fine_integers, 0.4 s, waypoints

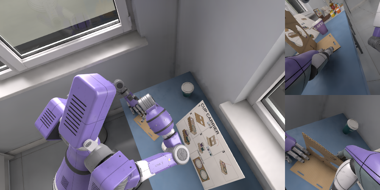R 408 -34 188, -44 2 -90, 90 -5 -44, 96, tips 15 -13 123, 21 106 124, 4 107 125, -12 107 122. L 427 159 -25, 2 -12 -99, 5 99 -12, 30, tips 55 -104 74, 27 -143 97, 4 -155 100, -18 -145 97. Base. Camera 164 -386 1276, 26 39 -88, 68 -72 -12
40798,-3428,18842,-20115,-19141,4513,9600,1480,-1268,12277,2105,10555,12420,415,10672,12547,-1209,10688,12196,42685,15912,-2477,819,31156,-1907,3008,5500,-10396,7434,2681,-14338,9667,448,-15469,10042,-1765,-14505,9724,0,0,0

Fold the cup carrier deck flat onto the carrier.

36043,-2711,14594,-19861,-18531,4994,9600,1486,-1261,12279,2104,10394,12475,418,10662,12552,-1206,10697,12194,42428,16422,-3801,792,31390,-559,1538,5515,-10389,7436,2678,-14191,9832,327,-12497,12401,-1770,-14439,9691,7,-1,-1
